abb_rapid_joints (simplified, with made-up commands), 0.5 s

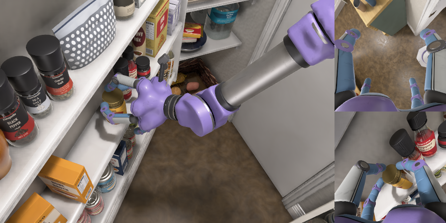R joints -47 137 109 -16 -45 -8, 714 -435 1034, 91 3 -41, -41 -2 -91, 148, tips 0 -30 179, 36 0 180, 0 138 162, -37 0 180. L joints 42 117 141 -99 106 -61, 351 371 1310, 41 15 -90, 33 -94 -1, 195, tips 0 110 179, 110 0 179, 0 -110 179, -110 0 179. Camera 396 -112 1590, 25 -53 -81, -85 -52 7
T_ROB_R: MoveAbsJ [-47.4,136.9,109.3,-16.4,-45.4,-7.7], v10, fine, tool0;
T_ROB_R: g_MoveTo 148.2;
T_ROB_R: Set_thumb [0.0,-29.6,179.1];
T_ROB_R: Set_index [35.7,-0.5,179.5];
T_ROB_R: Set_middle [0.0,138.1,161.5];
T_ROB_R: Set_ring [-36.6,-0.2,180.0];
T_ROB_L: MoveAbsJ [42.2,116.8,141.4,-99.0,106.2,-61.1], v10, fine, tool0;
T_ROB_L: g_MoveTo 195.4;
T_ROB_L: Set_thumb [0.0,109.8,178.8];
T_ROB_L: Set_index [109.9,0.0,178.8];
T_ROB_L: Set_middle [0.0,-109.9,178.8];
T_ROB_L: Set_ring [-109.9,0.0,178.8];

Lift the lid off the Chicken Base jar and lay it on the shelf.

T_ROB_R: MoveAbsJ [-47.5,136.9,109.3,-16.4,-45.4,-7.6], v10, fine, tool0;
T_ROB_R: g_MoveTo 147.4;
T_ROB_R: Set_thumb [0.0,-29.5,179.1];
T_ROB_R: Set_index [25.3,0.4,175.1];
T_ROB_R: Set_middle [0.0,138.6,161.2];
T_ROB_R: Set_ring [-24.6,1.0,175.0];
